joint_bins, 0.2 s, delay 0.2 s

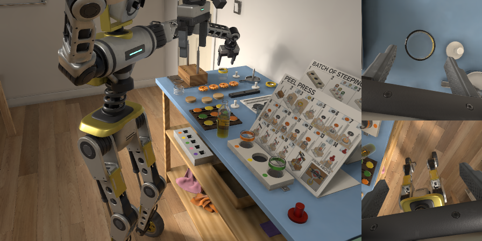R joints 146 21 -114 83 -40 98 -126, 392 -93 463, 0 0 -100, 0 -100 0, 110. L joints 106 95 -124 49 -104 74 -89, 162 803 111, -27 31 -91, 75 66 0, 75. Torso joints 469. Base. Camera 783 -876 716, -42 76 -49, 88 48 0

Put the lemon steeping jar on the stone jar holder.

128 128 128 128 128 128 128 255 107 114 103 111 171 104 120 173 128 128 128 128
